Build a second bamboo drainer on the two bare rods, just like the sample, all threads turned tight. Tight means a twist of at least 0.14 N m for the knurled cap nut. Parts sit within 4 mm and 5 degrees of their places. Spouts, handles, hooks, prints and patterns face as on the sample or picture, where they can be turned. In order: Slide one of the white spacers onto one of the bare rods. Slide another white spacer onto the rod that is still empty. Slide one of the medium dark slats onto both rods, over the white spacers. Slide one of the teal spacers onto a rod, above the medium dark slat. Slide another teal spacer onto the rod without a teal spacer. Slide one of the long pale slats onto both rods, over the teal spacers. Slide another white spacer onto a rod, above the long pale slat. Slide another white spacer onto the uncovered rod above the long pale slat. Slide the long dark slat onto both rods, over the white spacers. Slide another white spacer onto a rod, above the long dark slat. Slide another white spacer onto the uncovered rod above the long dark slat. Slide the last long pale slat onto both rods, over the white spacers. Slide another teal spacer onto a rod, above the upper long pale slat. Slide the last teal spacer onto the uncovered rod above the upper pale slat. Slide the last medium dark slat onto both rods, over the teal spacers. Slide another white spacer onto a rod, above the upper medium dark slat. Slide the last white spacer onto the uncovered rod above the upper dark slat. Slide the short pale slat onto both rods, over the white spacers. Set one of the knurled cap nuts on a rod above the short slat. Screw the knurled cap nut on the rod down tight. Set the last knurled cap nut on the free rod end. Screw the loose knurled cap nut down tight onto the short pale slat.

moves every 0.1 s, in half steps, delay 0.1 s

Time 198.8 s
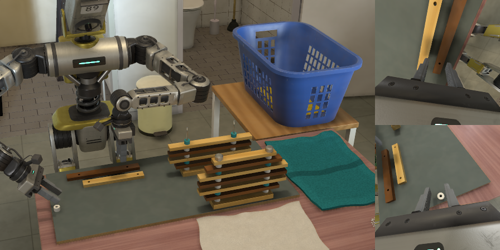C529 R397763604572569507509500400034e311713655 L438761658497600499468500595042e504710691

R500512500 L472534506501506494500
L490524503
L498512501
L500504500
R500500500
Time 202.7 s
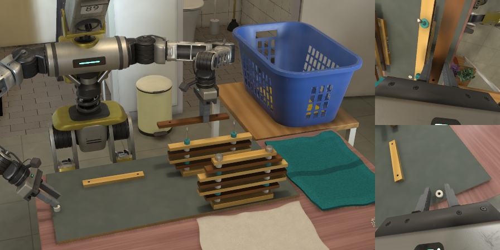C529 R397765604572570506509500400034e312713655 L518728676499600500470500595027e532694743

L555478487
L530488480
L513496481
L503500488500502500500
hold
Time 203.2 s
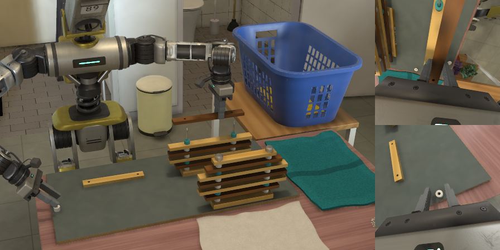C529 R397765604572570506509500400034e312713655 L526725672500600500471500596027e532694740

hold
hold
R500510500 L503500490e497494492
R500522500 L506500481500498500500e498492487
R500530500 L507500475
R500528500 L508502477
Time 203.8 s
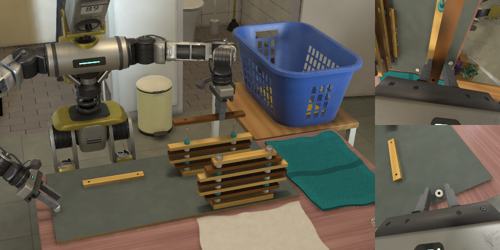C529 R397767604572570506509500400034e312714655 L526725670500600500470500596027e532693738

R501520502 L505506484
R500510500500500500480 L502508493
L500508497
R500500500 L500512500
L500524500
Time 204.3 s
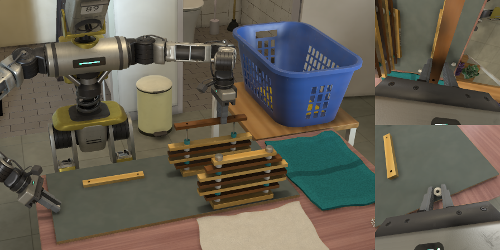C529 R397772604572570507509500400019e313716655 L528727666500600500470500595027e531693735

R500498500 L500534500
R500488500500500500493 L500542500
R501474502500500500504 L500544500
R513456508 L500534500
R532442516 L500518500
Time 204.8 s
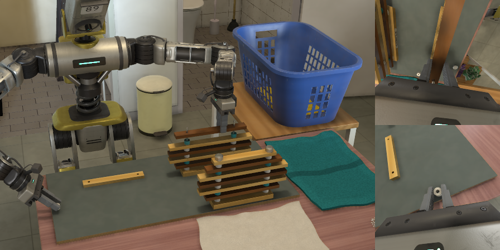C529 R397769604572570507509500400019e312715655 L528736666500600500470500595027e532696737

R554442530e503472490 L498508501
R575450541e514476485 L500504500500500500512
R587458548500500500500e525478479
R588462549 L500498500
R588462549 L500488500
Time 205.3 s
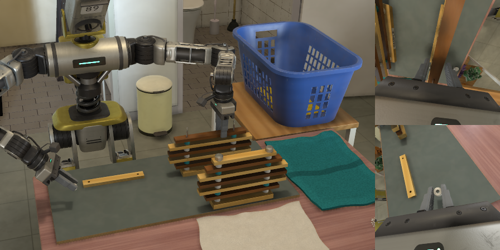C529 R415754614571570506509500400019e317708650 L528739666500600500470500595039e532696737

R588464549 L502476499500498500500
R588464549 L509462498498492504500
R591464550 L520450497496484508500
R590464551 L538446497496476511500
R588464549 L550452493495472514494
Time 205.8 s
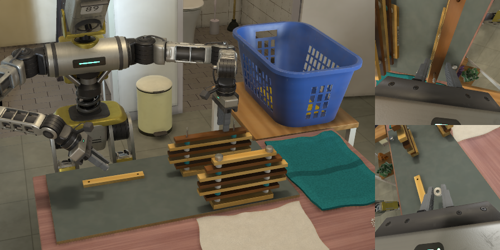C529 R439744628571570506509500400019e332703643 L531730666496600498462500593039e532694736

R587462548 L557466493493472515500
R588464549 L558482492492474513500
R588464549e584468490 L558498492493476510500
R588464549e584466496 L558514492493474510500
R588462549 L557530493491472512500
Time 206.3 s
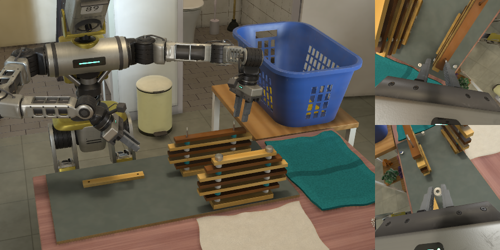C529 R463734642571570506509500400019e354695640 L546724664485598489440500580033e531693734

R588464549 L554542492490472510500
R588464545 L550552493489470508500
R584468543 L545560494487468509500
R572474534 L542564494486468511500
R559482523 L540568493486468511500
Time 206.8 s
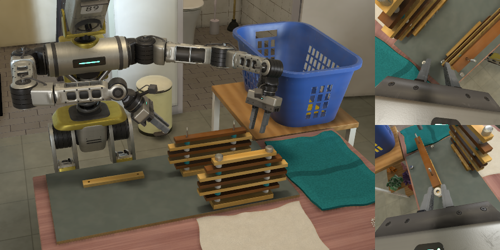C529 R486725655571570507509500400019e377689645 L560737662480595474420500560033e531698736

R540490510 L537568493486468508500
R525496504 L535568494485468506500
R513498501 L532568496485470506500
L529566496485472506500
L522556496486474505500
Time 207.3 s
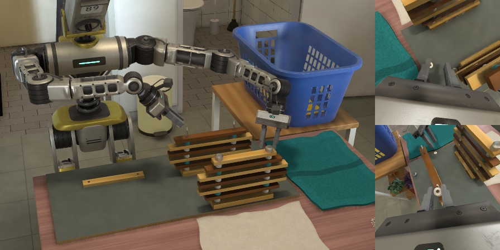C529 R494723657571570506509500400019e383689647 L568754661483589458407500537033e531703739

L515544497490480503500
L506530498493488500500
L502520499
L500512500
hold
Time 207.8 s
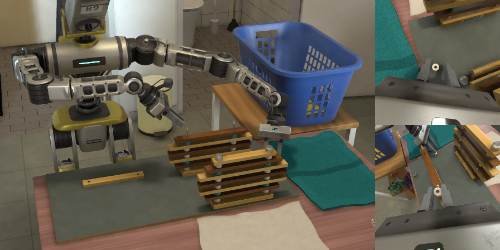C529 R494723657571570506509500400019e383689647 L572765660488585448403500523033e531708742

hold
hold
R510500500
R520500503
R525502504
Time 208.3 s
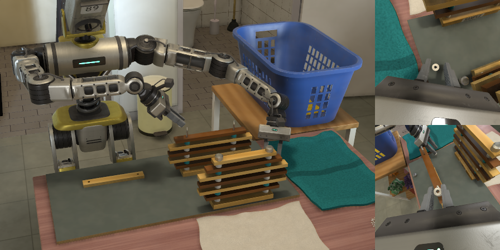C529 R496723657571570507509500400019e385689648 L572766660488585448403500523033e531708742

R524504502
R516506501
R508508501
R503510498
R502512499
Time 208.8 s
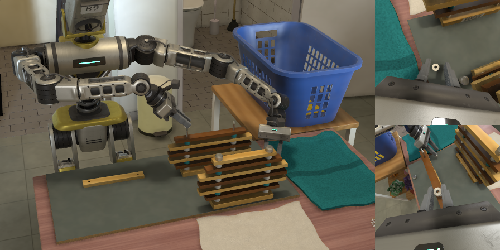C529 R500725657571570506509500400019e389691650 L572766660488585448403500523033e531708742

R500520500
R498528501 L501502502
R498532501 L501510502
R500532500 L501518502
R500524500 L501526502
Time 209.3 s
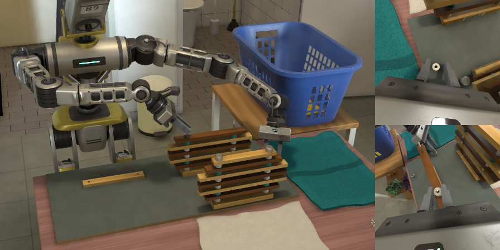C529 R500732658571570506509500400019e389694650 L572768661488585448403500523033e531708741

R500514500 L501528502
R500506500 L500520500
R499502498500500500512 L500510500500500500481
hold
R500500500
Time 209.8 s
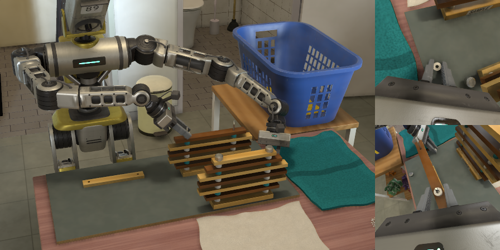C529 R500734657571570506509500400031e388695650 L572772661488585448403500523019e530710740

L500498500
L500498500500500500493
L500500500500500500504
L500500500
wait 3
R490496500
R476494498 L500498500
R454492494 L498488501
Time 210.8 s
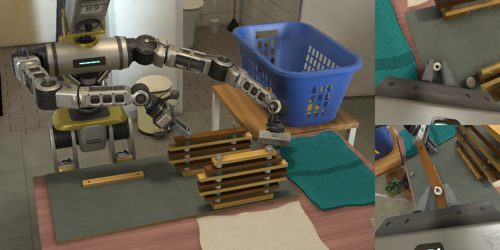C529 R498734657571570506509500400031e386695649 L572772661488585448403500523019e530710740

R434496491500498500500 L498474501
R416508487500494500500 L498456501500506500500
R407524484500492500511e410508472 L494440502501516502500
R404536481500492500500 L486428508500526500500e506472501
R406540480500492500500 L477424512500534500500
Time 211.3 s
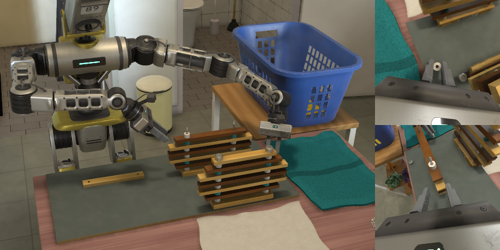C529 R478736654571569509513500401042e370695642 L571761661484585450405500530019e531707741

R406542480501492502500 L469426518500536500500
R406542480501492502500 L463432520500536500500
R407542482500492500500 L459434522500538500500
R407542482500492500500 L456434525501538502500
R406544480501492502500 L453436527501536502500
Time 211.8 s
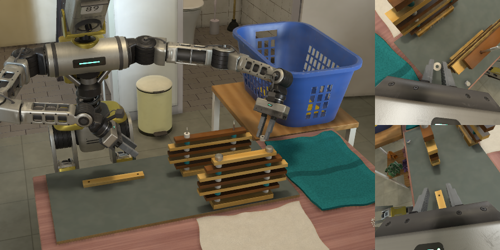C529 R450749648571569514520500402042e339703642 L561740667467585459423500563019e532700744

R407542479501492502500 L451440528500536500500
R411542481500492500500 L449442525500536500500
R418542483500492500500 L449448522501534502500
R433542487500492500500 L454462512501530502500
R454540489 L460474502500522500500
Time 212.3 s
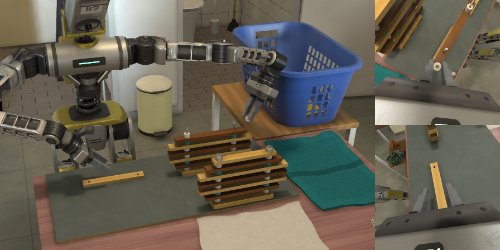C529 R427760643569569520527500404042e320710649 L547725673456585472446500584019e532696746

R478532494 L468488494500514500500
R492522499 L480496493
L491500494
R500504500 L498500497
R502502499
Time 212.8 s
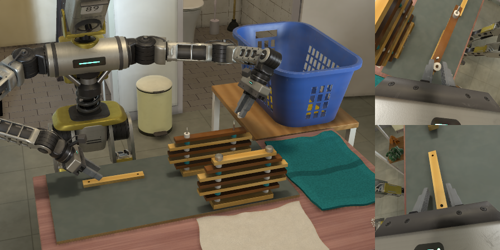C529 R424765642569569520528500404042e318712651 L542724672454585475452500587019e532696745

R502502499500498500500
R500500500
hold
R500500500 L497500500
R500510500 L490500497
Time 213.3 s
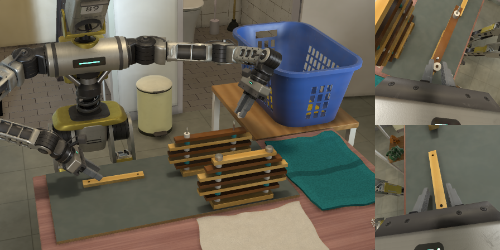C529 R424765642569569521529500404042e318713651 L542724672454585475451500587019e532696745

R502520499 L484502492
R500526500 L479504488
R500526500 L479504488498500501500
R500520500 L485506493
R500510500501500502476e505496496 L493506498
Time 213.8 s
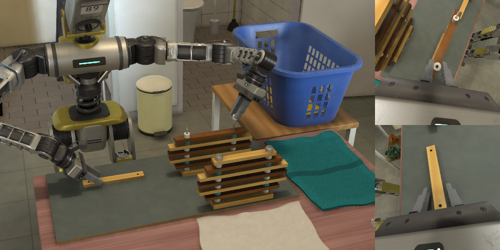C529 R424771642569569521529500404042e319716651 L538725669454585474452500587019e532697746

L499510498
L500514500
L500520500
R500498500 L500526500
R500488500 L500532500
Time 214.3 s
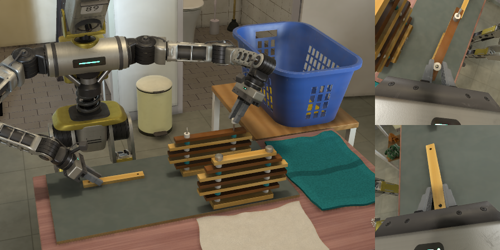C529 R424771642569570521529500404027e320715651 L537729669454585474451500587019e532698747

R504472502 L500532500
R514452509 L500522500
R529440519 L500514500
R552438534
R574444547 L500504500500500500512
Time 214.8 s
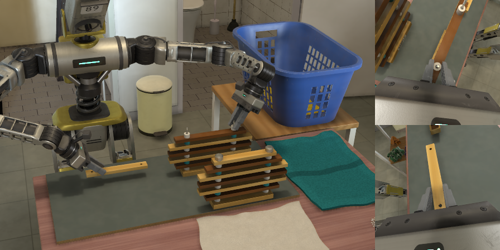C529 R431759646568570521529500404027e323709648 L537735669454585474451500587019e532699748

R585450552499500498500
R590454551 L501500502
R590454548e587472476 L510496507
R592454544e593468481 L524490512
R594454540 L547484523
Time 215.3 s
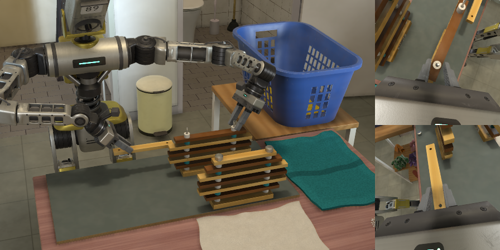C529 R452747658569570521529500404027e340704642 L539734670454585474451500587031e532699748

R596456536 L563484528
R598454532 L566492526
R597454528 L559504519
R599454524 L551522515
R599454519 L541540512
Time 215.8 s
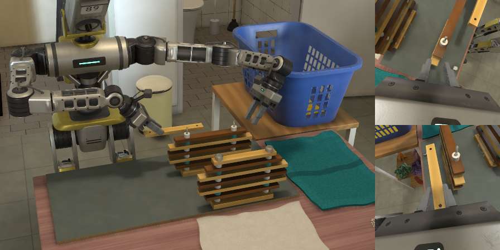C529 R481734668569570521529500404027e373696643 L556734677453584474451500587031e532698743

R599456514 L532560509
R595458507 L524576505502500499500
R578466495 L515590504
R559474482 L506596501
R535484477 L495586496
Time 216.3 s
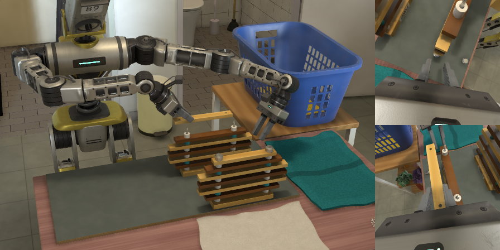C529 R502725669568570521529500404027e392693652 L561752678453585475452500587031e531703739

R515494479 L487568492
R504498485 L484542492
R500498493500498500500 L484522492
L492508496
R500500500500500500500 L497502500
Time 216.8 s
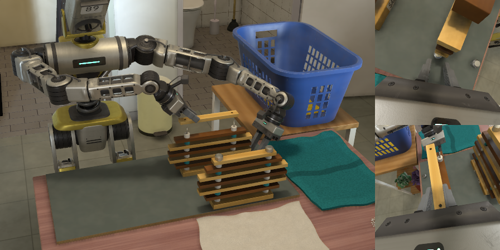C529 R506723666568570521530500405027e396693655 L558766676454585475452500588031e531709739

hold
hold
R503500490
R506502481
R508504477
R506504478
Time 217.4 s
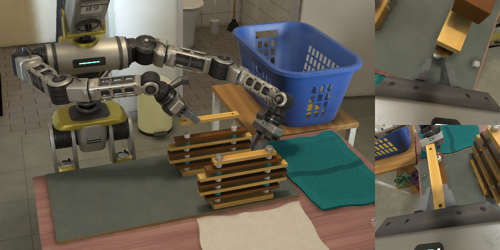C529 R507724663568570521530500404027e398694656 L558766677454585474452500587031e531708739

R504504485
R501506492
R500510497
R502514499
R500520500
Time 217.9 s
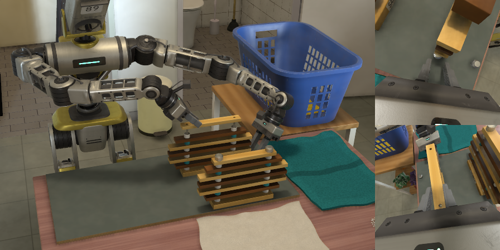C529 R507725660569570521529500404027e398695657 L558766677454585474452500587031e531708739

R500524500
R500520500
R500514500
R500508500
R500504500500500500513
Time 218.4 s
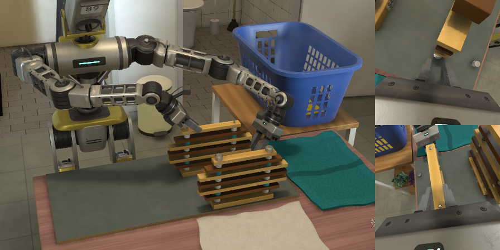C529 R508731660569570521529500404027e398698657 L558766677454585474452500587031e531708739

hold
hold
hold
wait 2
R500490500
R497478500
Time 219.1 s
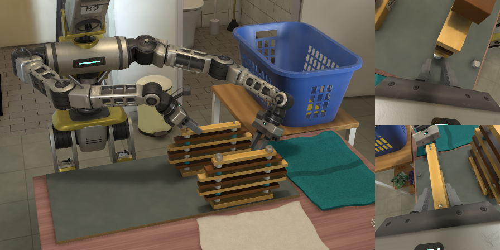C529 R508730660569570521529500404040e398697657 L558766676454585474452500587031e531708739

R484468495
R468464487498500504500
R443466477499500508500 L499500498
R424472471498500511500
R410480465497500512500
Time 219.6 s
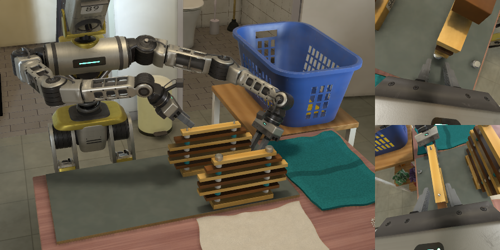C529 R496722656565573520529500404040e389691650 L558766676454585474452500587031e531709739

R404484464497500512500 L500500500
R403486462497500512500
R403484462497498512500
R404486464497498512500
R411488466497500512500
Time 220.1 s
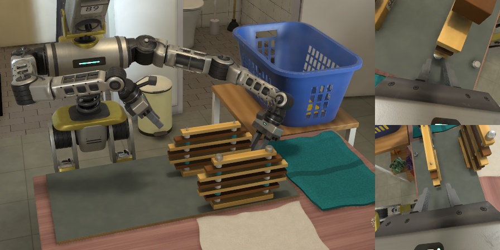C529 R470717645557581517529500404040e368687643 L558766676454585474452500587031e531709739

R424488471498500511500
R441490477499500508500e458482496
R462494486499498506500
R477498492499498506500
R489500496500500503500
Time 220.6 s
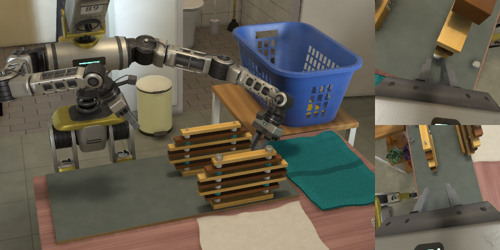C529 R456715640551585516530500405040e358684641 L558766676454585474452500587031e531709739

hold
hold
hold
R509508506502500493500 L492506496496500511500
R520520510505500484507 L484512492490500520500
R537540517509500468500 L475518486488500521500
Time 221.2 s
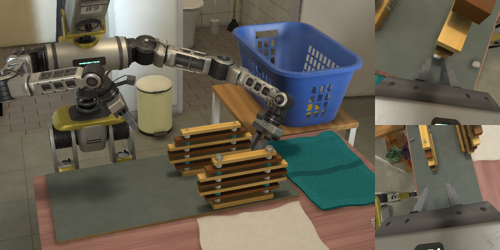C529 R457716641554583517530500404040e357687641 L556767676449582472451499587031e530710736

R552554524513500453500 L471522484490500517500
R563568531517500443500 L475522486494500509500
R568572535520500436500 L480518490498500504500
R569572533520500436500 L488510494
R569566529517500438500 L495504496500500500491
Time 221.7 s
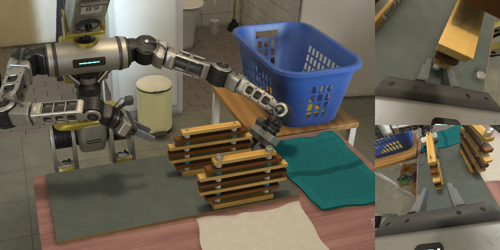C529 R472733648585545527530501405047e355719645 L550772672441574468451500587031e529714735

R562554524515502449500
R553542518512502462500 L500498500
R539526513506502478500
R524516509 L501498502
R511506504 L509492506500500500495
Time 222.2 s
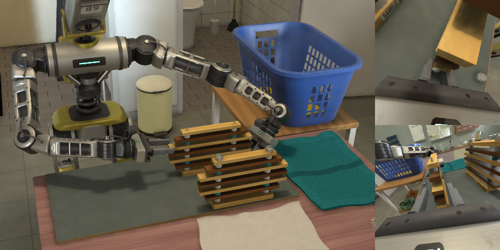C529 R486744654595510529529501404047e366742659 L550772672441574468451500587025e529714735

R503502500498500501478 L522482509502498499500
L543464501502488496500
L563446491504474492500
R500500500500500500496 L568434475507460490500
L560432461508452491500
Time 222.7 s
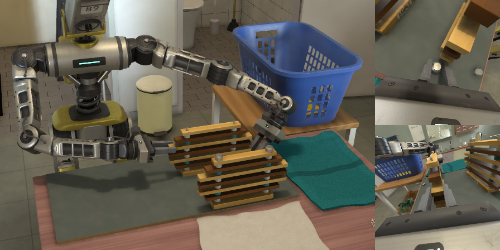C529 R487745654595511529529500404027e366742659 L561762672449577462440500580025e529708732

L535436459505450494500
L509440468502454496500e517472570
L492442476502454499500
L475444476502450499500
L461446477502448499500
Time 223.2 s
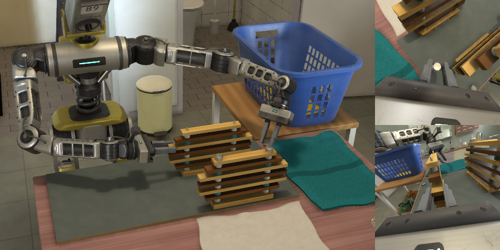C529 R487745654595511529529500404027e366742659 L566745663473581448411500546025e532701747

L447448479500444500500
L437452479500440503500
L427454482500440503500
L421460487498440501500
L416464490498440501500
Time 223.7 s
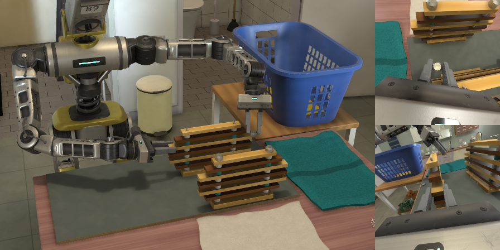C529 R487745654595511529529500404027e366742659 L550732657504581442400501494025e531696759

L411470494498440501500
L406474497496438501500
L401478501493438498500
L396484504493438498500
L397486509494442495500e494510388
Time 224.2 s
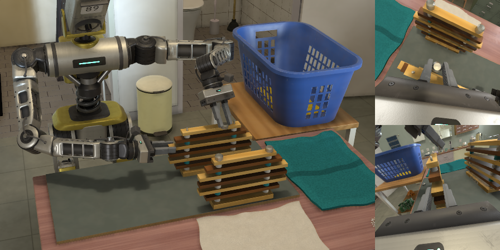C529 R487745654595511529529500404027e366742659 L525725657536579450419500442025e532698746

L398488513495448496500e481502377
L405492513496458495500e476492383
L419500508498470497500e471474400
L440504502499482496500e475462432
L463504500500492500500e480468460
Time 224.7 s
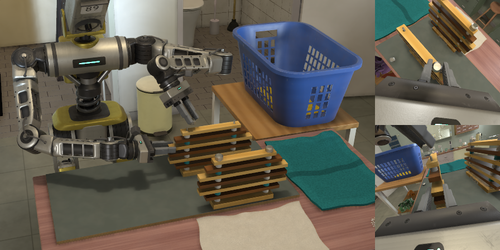C529 R487745654595511529529500404027e366742659 L500723659556574464446500416025e526694718

L480504497e493486483
Le496490495
hold
L500500500
L500500500
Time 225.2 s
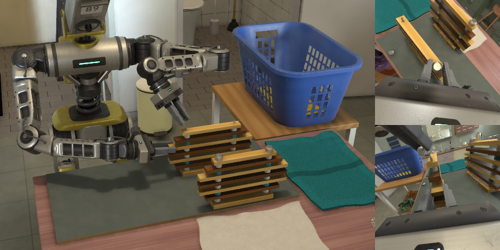C529 R487745654595511529529500404027e366742659 L496723658557575465448500415025e525691716

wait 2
L505500496e498492501
L512502493e499488506
L516504491e502486509
L514506492500500500500e504492509
L509506496e502494506
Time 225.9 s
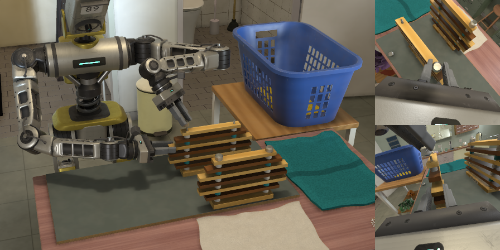C529 R487745654595511529529500404027e366742660 L499724657557575465448500414025e526689718

L503508498e500490503
L502508499e498490501
L500510500e497494500
L500510500e501498502
L500508500500502500500
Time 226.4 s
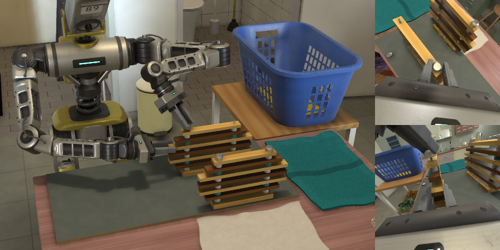C529 R487745654595511529529500404027e366742659 L500726656557575465448500414025e526687719

L500504500500514500500
L499504498500530500500
L499504498500538500500
L499504498500536500500
L500504500500522500500
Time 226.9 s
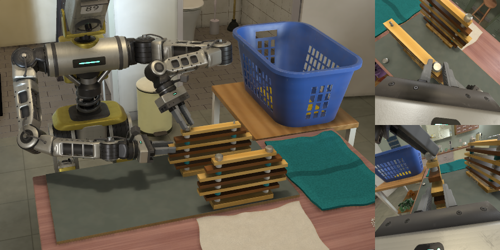C529 R487745654595511529529500404027e366742659 L499727656549574454431500427025e529688727

hold
R500500500
hold
L500500500
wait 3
L500500500500500500510
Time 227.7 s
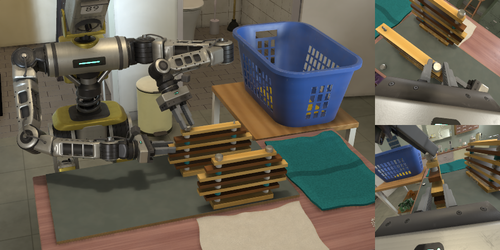C529 R487745654595511529529500404027e366742659 L499727656546574451427500432025e530688729

L500500500500500500508
hold
L500502500509500508500
L501504502519500516500
L500504503523500521500
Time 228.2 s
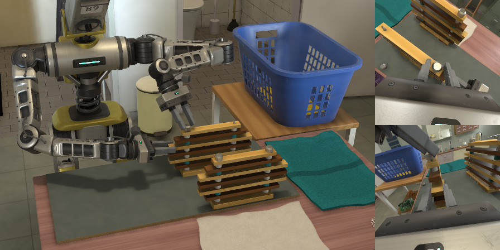C529 R487745654595511529529500404027e366742659 L499727656544576453427500432033e530688729

L497502502524500522500
L498500501524500522500
L498502501524500522500
L497502502524500522500
L497502502524500522500
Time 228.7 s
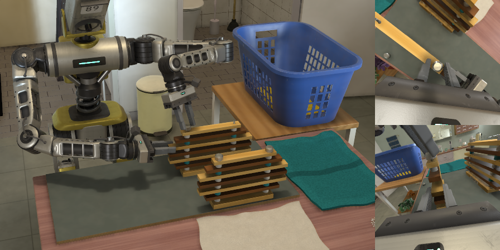C529 R487745654595511529529500404027e366742659 L499728656526592471427500432033e529687728

L498502504524500522500
L498502504524500522500
L497502502524500519500
L498502501523498521500
L498500501515470517500
